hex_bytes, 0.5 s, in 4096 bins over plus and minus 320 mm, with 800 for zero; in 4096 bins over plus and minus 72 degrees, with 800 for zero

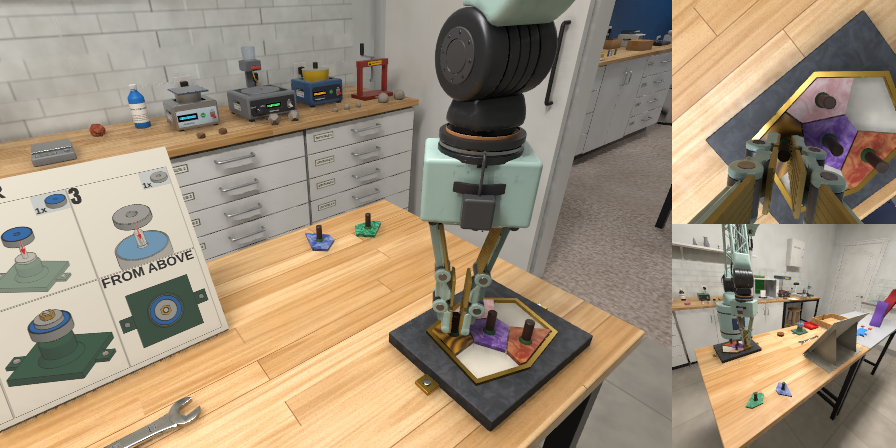R 155 385 428, 0 100 0, 98 0 -21, 11. Camera 446, -2 48 88, 100 3 0

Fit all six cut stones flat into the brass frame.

800800800800800800DCC
